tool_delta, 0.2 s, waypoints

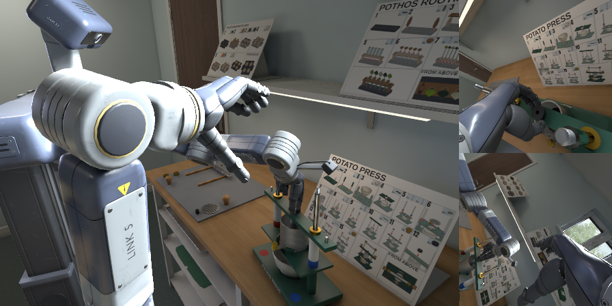R 16 136 399, 57 71 41, 13 -58 80, 96, tips 15 -12 123, 21 106 124, 4 106 125, -13 107 122, -28 104 102. L 155 437 682, -1 100 0, -37 0 -93, 29, tips 15 -25 124, 24 -69 125, 6 -69 125, -9 -40 59, -22 -40 53. Base. Camera 675, -2 37 93, 100 6 0

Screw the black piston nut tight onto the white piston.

R500501500501500501500 L500499500500500496499t500503501i500504500m500504500r499500508l501501506 B500500500
